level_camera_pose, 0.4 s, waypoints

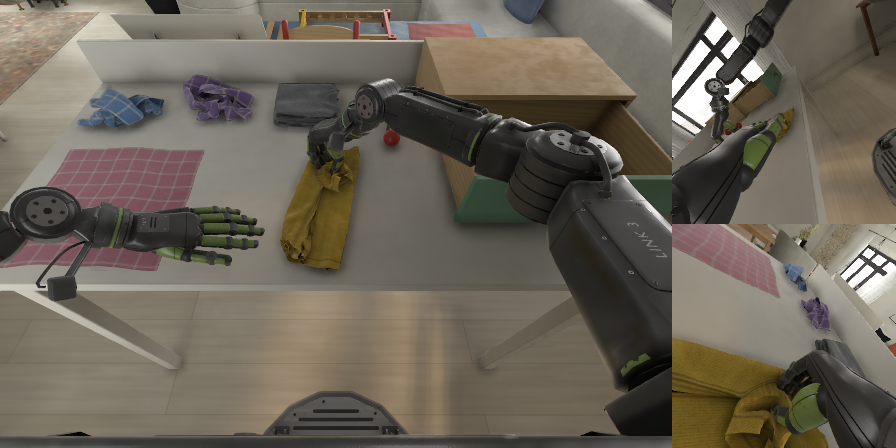R -21 505 530, 0 100 1, -82 -1 57, 21, tips 15 29 125, 21 65 126, 4 65 125, -12 61 122, -29 64 110. L -221 485 269, 24 97 6, -94 25 -25, 28, tips 55 -104 74, 26 -141 100, 4 -153 102, -17 -145 97, -40 -123 85. Base. Head 0 54. Camera 1375, 0 81 59, 100 0 0
R495626382500600501418499557021t500500500i500500500m500500500r500500500l500500500 L445621317524597506406525475028t500500500i500500500m500500500r500500500l500500500 B500500500 E500500

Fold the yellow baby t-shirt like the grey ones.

R495627382500600501418499557053t500483500i500517499m500515500r500515500l501515499 Li500497496
